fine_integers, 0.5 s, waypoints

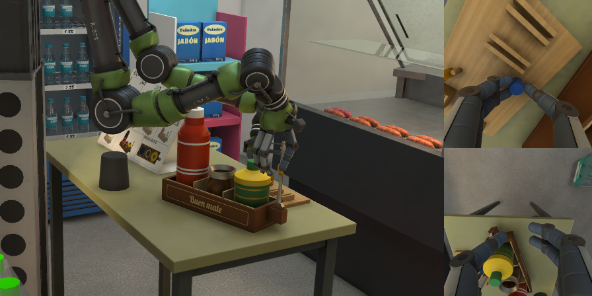R 504 -351 206, 0 0 -100, -86 -51 0, 32, tips 0 -25 145, 12 24 146, -12 24 146. L 530 -9 31, 0 0 -100, -49 -87 0, 15, tips 0 17 146, 12 -16 147, -12 -16 147. Base. Camera 182 -1785 666, 13 95 -28, 99 -12 5
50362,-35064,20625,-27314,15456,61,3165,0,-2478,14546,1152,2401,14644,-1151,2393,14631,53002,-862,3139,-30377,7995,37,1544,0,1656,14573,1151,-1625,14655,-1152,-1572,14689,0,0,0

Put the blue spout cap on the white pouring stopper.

50426,-35106,20576,-27318,15460,55,3065,0,-2468,14473,1151,2322,14597,-1151,2403,14625,53080,-879,4411,-30349,8128,21,45,0,518,14166,1152,-862,14440,-1151,-737,14404,-23,50,-1
